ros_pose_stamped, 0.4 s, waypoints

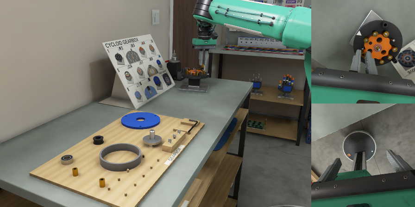R 347 -140 377, 0 1 -100, 0 -100 -1, 110. L 654 -110 132, 1 0 -100, 66 75 1, 11. Base. Camera -23 1126 403, 59 -74 -33, -78 -62 0
right_pose: {position: {x: 0.3467, y: -0.1395, z: 0.3772}, orientation: {x: -1.000, y: 0.000, z: 0.001, w: 0.006}}
right_gripper: {position: 0.1100}
left_pose: {position: {x: 0.6537, y: -0.1097, z: 0.1319}, orientation: {x: 0.351, y: 0.936, z: 0.002, w: 0.002}}
left_gripper: {position: 0.0113}
base: {forward: 0.0000, left: 0.0000, turn_left: 0.000}

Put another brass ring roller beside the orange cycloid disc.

right_pose: {position: {x: 0.3468, y: -0.1398, z: 0.3771}, orientation: {x: -1.000, y: 0.000, z: 0.001, w: 0.006}}
left_pose: {position: {x: 0.6527, y: -0.1106, z: 0.1262}, orientation: {x: 0.351, y: 0.936, z: 0.003, w: 0.002}}
left_gripper: {position: 0.0002}
